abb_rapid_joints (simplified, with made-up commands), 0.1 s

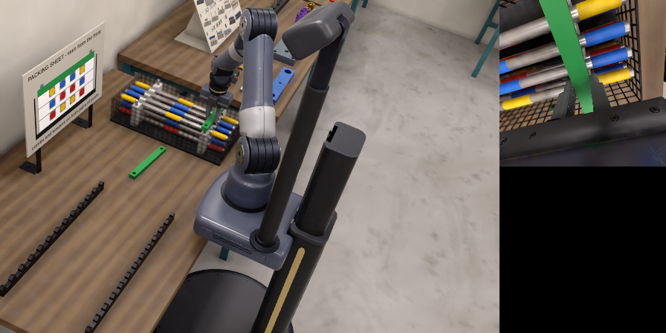R joints 51 40 97 0 43 38, 327 -323 937, 0 0 -100, -100 -2 0, 23. Torso joints 573. Base. Camera -186 1260 2137, 16 -75 -64, -91 -36 21
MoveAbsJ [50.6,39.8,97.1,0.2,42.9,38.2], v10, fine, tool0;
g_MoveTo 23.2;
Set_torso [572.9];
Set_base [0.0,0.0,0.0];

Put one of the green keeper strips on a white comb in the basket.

MoveAbsJ [50.6,41.7,97.4,0.2,40.7,38.2], v100, fine, tool0;
g_MoveTo 0.0;
Set_base [0.0,0.1,0.0];
